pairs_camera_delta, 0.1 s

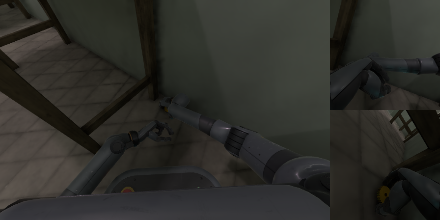R 16 -4 913, 14 41 90, -80 -49 35, 57, tips 17 10 124, 27 83 125, 6 84 125, -13 40 65. L 18 109 588, 89 39 24, -28 87 -41, 11, tips 17 -33 123, 25 -60 124, 6 -60 125, -13 -40 67. Base. Head -3 56. Camera 775, 0 -56 -83

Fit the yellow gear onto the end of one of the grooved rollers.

R: position x=+1 y=-1 z=-1 rotation rx=-3.6 ry=-2.1 rz=+2.4 grip=+1 thumb thumb_x=+1 thumb_y=+0 thumb_z=+0 index index_x=+0 index_y=+0 index_z=+0 ring ring_x=+0 ring_y=+0 ring_z=+1 | L: grip=-1 thumb thumb_x=+0 thumb_y=+0 thumb_z=+0 index index_x=+0 index_y=+0 index_z=+0 middle middle_x=+0 middle_y=+0 middle_z=+0 ring ring_x=+0 ring_y=+0 ring_z=+0 | head pan=-0.1 tilt=-0.1
